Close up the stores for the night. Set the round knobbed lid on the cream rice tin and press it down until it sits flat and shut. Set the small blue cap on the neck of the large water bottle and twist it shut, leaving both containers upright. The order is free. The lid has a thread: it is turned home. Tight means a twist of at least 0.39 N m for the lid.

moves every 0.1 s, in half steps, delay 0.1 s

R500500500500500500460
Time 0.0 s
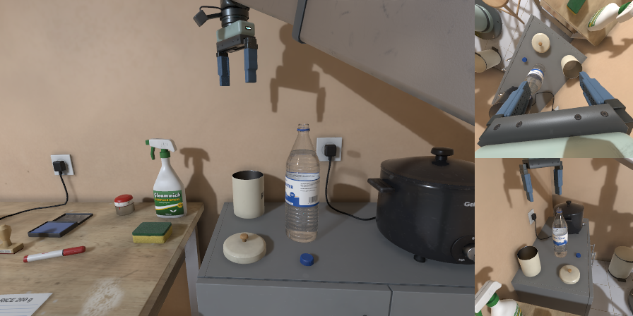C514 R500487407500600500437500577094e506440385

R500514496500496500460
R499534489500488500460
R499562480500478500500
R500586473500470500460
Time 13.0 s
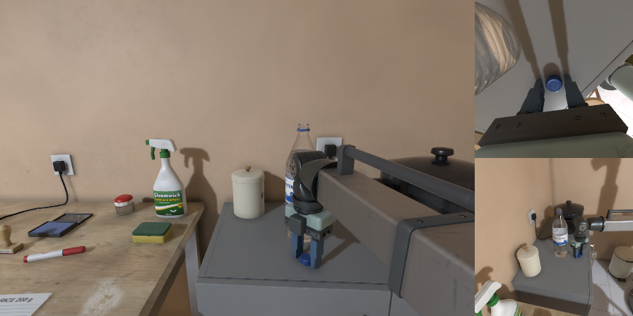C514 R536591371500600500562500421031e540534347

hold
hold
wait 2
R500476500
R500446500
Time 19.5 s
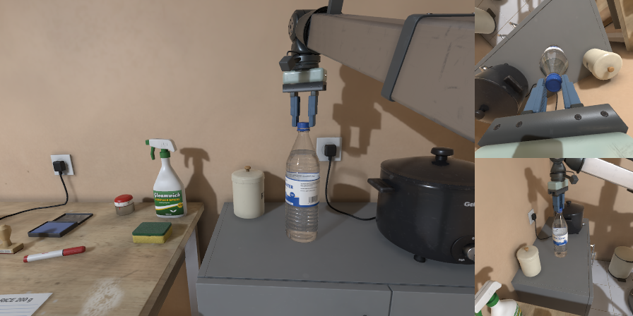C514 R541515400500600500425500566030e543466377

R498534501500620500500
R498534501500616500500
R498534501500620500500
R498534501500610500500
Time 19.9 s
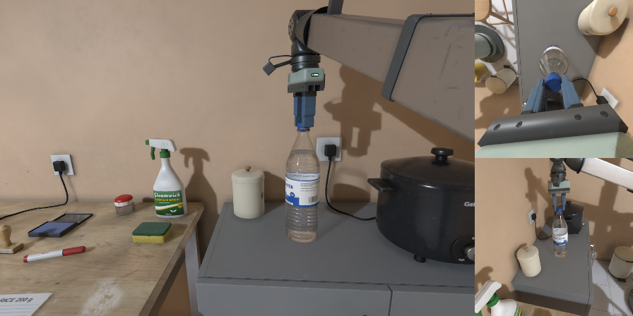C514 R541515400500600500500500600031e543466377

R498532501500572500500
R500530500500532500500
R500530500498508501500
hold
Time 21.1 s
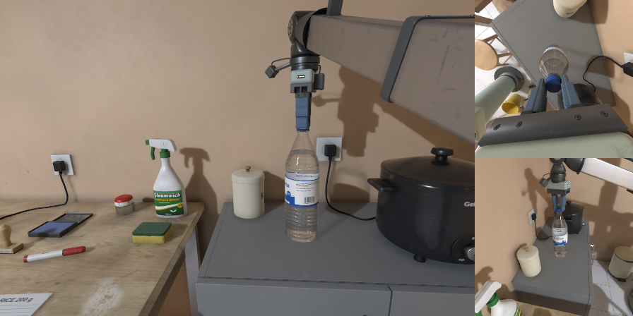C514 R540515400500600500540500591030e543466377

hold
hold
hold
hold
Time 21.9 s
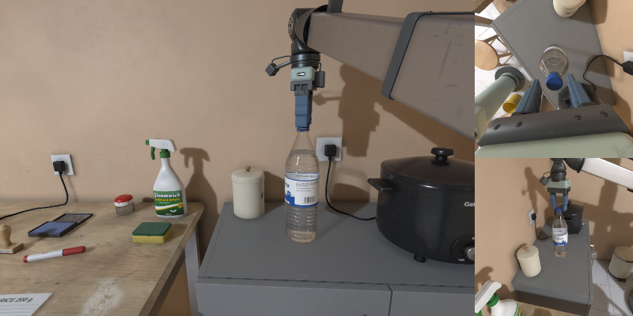C514 R541512399500600500541500591050e543462374

R511478402
R512488395
R510494410
R508498436
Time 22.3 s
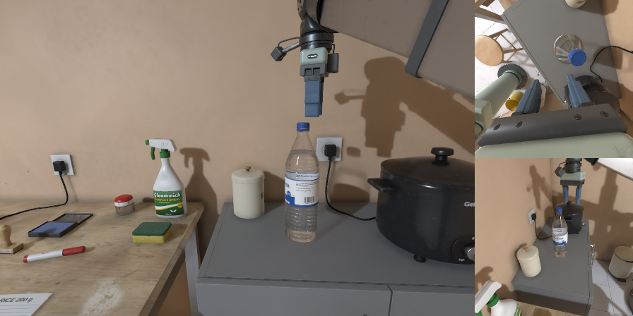C514 R543507380500600500541500591050e545460355

R503498462
R502498481
hold
hold
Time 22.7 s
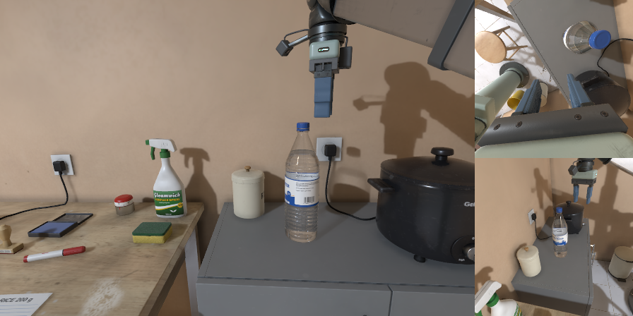C514 R543507372500600500541500591050e546460350

hold
hold
hold
hold
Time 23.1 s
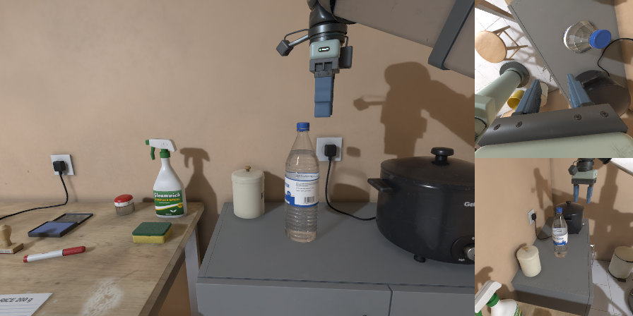C514 R543507373500600500541500591050e546460350

hold
hold
hold
hold
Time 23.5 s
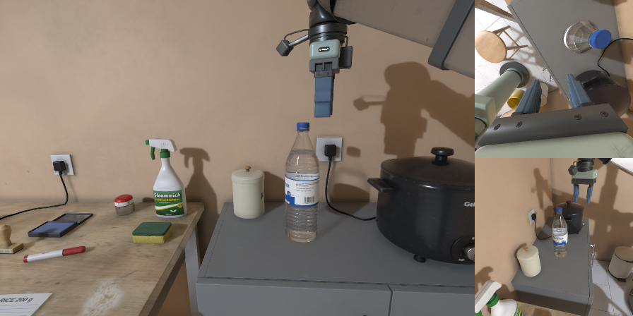C514 R543507373500600500541500591050e546460350

done
